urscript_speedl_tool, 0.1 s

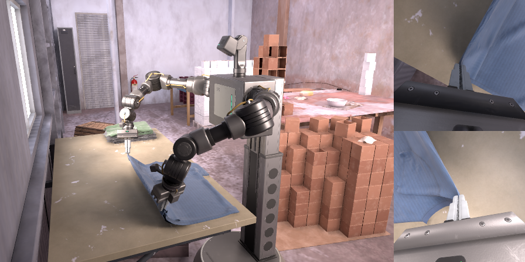R -385 572 1611, 4 88 -47, -100 0 -9, 2. L -128 573 1007, -31 88 35, 75 0 66, 3. Base. Camera 1467, 0 27 96, 100 0 0

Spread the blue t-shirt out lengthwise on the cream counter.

speedl(in_tool([0.000, 0.000, 0.000, 0.00, 0.00, 0.00]), a=5) # right
rq_move(255) # right
speedl(in_tool([0.000, 0.000, 0.000, 0.00, 0.00, 0.00]), a=5) # left
rq_move(255) # left
set_base([0.051, 0.000, 0.00])
